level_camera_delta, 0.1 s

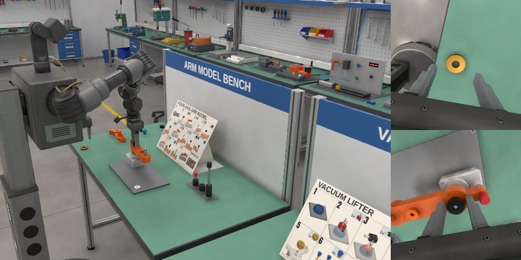R -309 770 1823, 0 100 0, -46 0 89, 37. L -648 842 2060, 0 100 0, 83 0 56, 66. Base. Camera 907, 0 36 93, 100 0 0

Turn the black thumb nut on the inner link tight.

R500500499500500500463 L500500500500500500500
